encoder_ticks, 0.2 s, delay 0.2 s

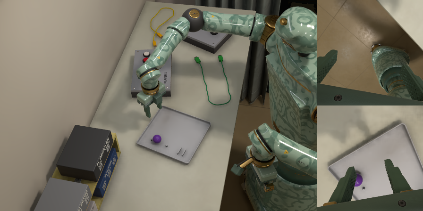R joints 115 26 -113 72 -101 93 -104, 613 -181 102, 0 0 -100, -88 -48 0, 50. L joints 160 67 -125 117 158 -122 87, 409 338 269, 0 0 -100, 0 -100 0, 110. Torso joints 234. Base. Camera 786 951 1426, -11 -65 -75, -96 26 -8
3359,2340,766,2871,897,3103,867,50,3864,2813,631,3378,3847,662,3039,110,234,0,0,2048

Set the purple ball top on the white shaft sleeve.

3304,2197,786,2748,900,3086,902,50,3864,2813,631,3378,3847,663,3040,110,234,0,0,2048
